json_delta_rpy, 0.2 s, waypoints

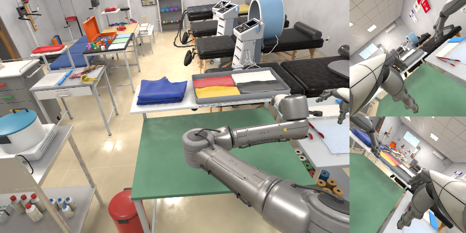R 638 -157 437, 34 6 -94, 93 15 34, 104, tips 9 -10 133, 25 112 135, 7 113 135, -11 113 132. L 645 44 438, 33 -9 -94, -91 24 -34, 104, tips 9 10 133, 25 -113 135, 7 -113 135, -12 -113 132. Base. Camera -112 499 1028, 82 0 -57, -8 -99 -10

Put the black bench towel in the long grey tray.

{"done": true}
